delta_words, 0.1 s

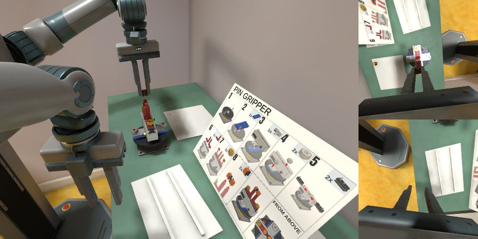R -175 371 258, 0 100 0, 100 0 8, 44. L -135 286 630, 0 100 0, -95 0 -32, 18. Base. Camera 519, -2 55 84, 100 3 0

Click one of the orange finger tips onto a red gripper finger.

R right 0 L left 2 down 10 near 2 tipaway 0 close 18 B500500500
